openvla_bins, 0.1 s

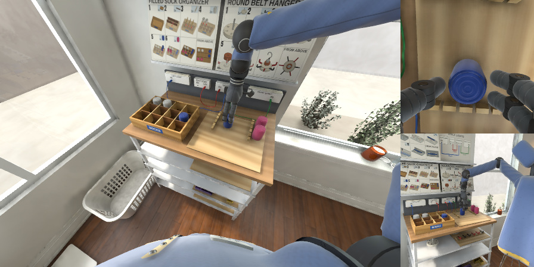R 160 -99 719, 0 68 73, -38 68 -63, 56, tips 0 -40 177, 15 38 178, -15 38 178. Camera 547, 0 -68 -73

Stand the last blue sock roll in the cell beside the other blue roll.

128 128 128 128 128 128 77 128 128 128 128 127 128 128 128 128
